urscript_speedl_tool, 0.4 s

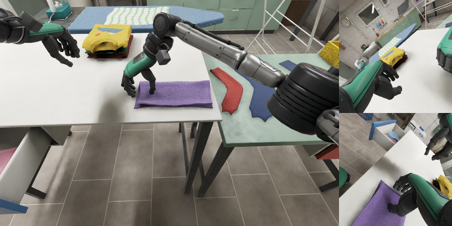R -92 367 402, 7 100 0, -100 7 -5, 46, tips 14 16 124, 21 77 125, 4 77 125, -13 78 122, -28 80 109. L -299 269 448, 11 97 20, -20 21 -96, 22, tips 15 -28 125, 21 -65 125, 4 -66 125, -13 -66 122, -27 -69 109. Base. Head 0 42. Camera 1283, 0 76 65, 100 0 0

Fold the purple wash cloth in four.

speedl(in_tool([0.000, -0.001, 0.002, 0.00, 0.00, 0.00]), a=5) # right
rq_move(205) # right
set_thumb([0.005, 0.054, -0.010]) # right
set_index([0.000, -0.031, -0.005]) # right
set_middle([0.000, -0.015, -0.003]) # right
set_ring([0.000, -0.018, 0.000]) # right
set_little([0.000, -0.014, 0.000]) # right
speedl(in_tool([0.000, 0.000, 0.000, 0.00, 0.00, 0.00]), a=5) # left
rq_move(196) # left
set_thumb([0.000, 0.000, 0.000]) # left
set_index([0.000, 0.000, 0.000]) # left
set_middle([0.000, 0.000, 0.000]) # left
set_ring([0.000, 0.000, 0.000]) # left
set_little([0.000, 0.000, 0.000]) # left
set_base([0.000, 0.000, 0.000])
set_head([0.00, 0.00])
